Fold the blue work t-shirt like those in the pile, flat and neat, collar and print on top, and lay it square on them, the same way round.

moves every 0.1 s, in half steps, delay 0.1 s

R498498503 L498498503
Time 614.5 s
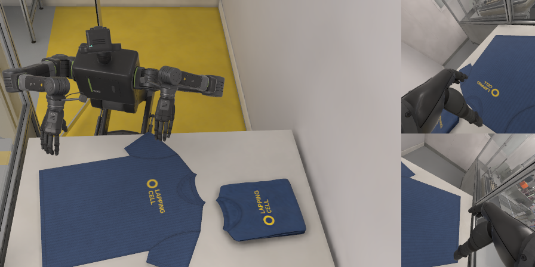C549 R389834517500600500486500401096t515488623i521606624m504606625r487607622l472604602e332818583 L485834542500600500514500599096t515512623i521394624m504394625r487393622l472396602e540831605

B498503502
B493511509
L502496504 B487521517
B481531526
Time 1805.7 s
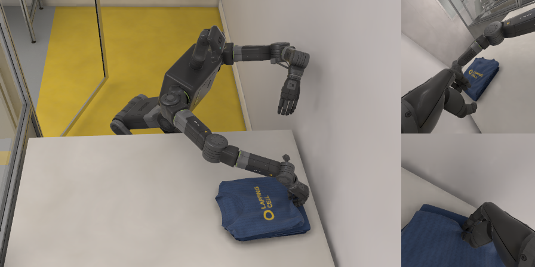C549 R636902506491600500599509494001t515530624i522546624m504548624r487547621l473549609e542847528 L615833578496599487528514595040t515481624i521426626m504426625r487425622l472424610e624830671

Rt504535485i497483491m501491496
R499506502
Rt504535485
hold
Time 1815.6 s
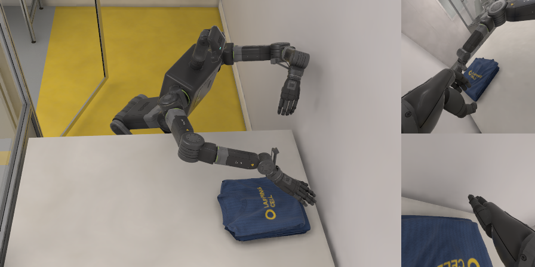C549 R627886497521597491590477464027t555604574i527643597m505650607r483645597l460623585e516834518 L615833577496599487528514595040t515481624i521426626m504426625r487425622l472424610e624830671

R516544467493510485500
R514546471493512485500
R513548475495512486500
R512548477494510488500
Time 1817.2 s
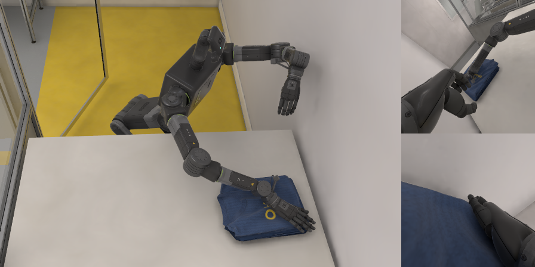C549 R634916483536590477577457452028t555604574i527643597m505650606r483645597l460623585e524858518 L615833578496599487528514595040t515481624i521426626m504426625r487425622l472424610e624830672

Rm500504494
Rm500505493
Rm500502496
Rm500500499
hold
Rm500500499
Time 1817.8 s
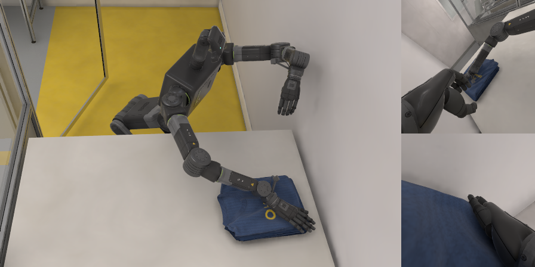C549 R634916483536590477577457452028t555604574i527643597m505651606r483645597l460623585e524858518 L615833577496599487528514595040t515481624i521426626m504426625r487425622l472424610e624830672

Rm500505493
Rm500506492
Rm500506491
R499500504m500501497
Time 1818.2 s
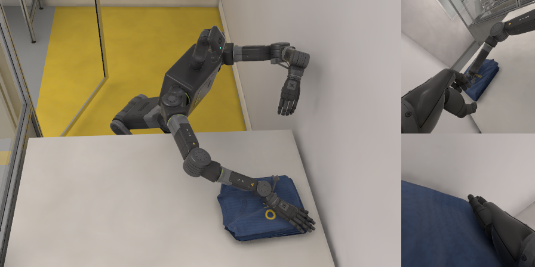C549 R634916483536590477577457452028t555604574i527643597m505651605r483645597l460623585e524858518 L615833577496599487528514595040t515481624i521426626m504426625r487425622l472424610e624830671

R499502504500498500500m500500499
R498504503
R498504503m500500499
Rm500505493
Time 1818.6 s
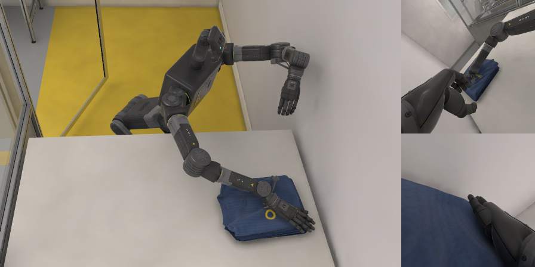C549 R634916483536591478577457453027t555604574i527643597m505650607r483645597l460623585e524858518 L615833577496599487528514595040t515481624i521426626m504426625r487425622l472424610e624830671

R498496503m500506492
R496476502m499506491
R493456503m499502495
R488446503m500501497
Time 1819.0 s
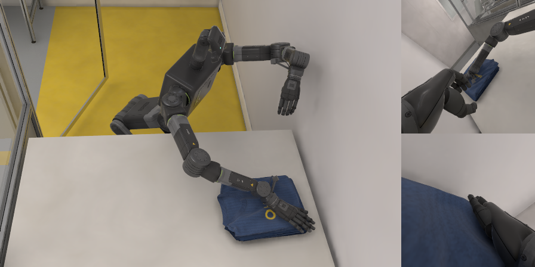C549 R634916483536591478577458452029t555604574i527643597m504652604r483645597l460623585e523858517 L615833577496599487528514595040t515481624i521426626m504426625r487425622l472424610e624830671

R482452504500498500500m500500499e482468494
R479462505e482472494
R477472508500498500500m500500501e477480494
R470484508500498500500e469490492
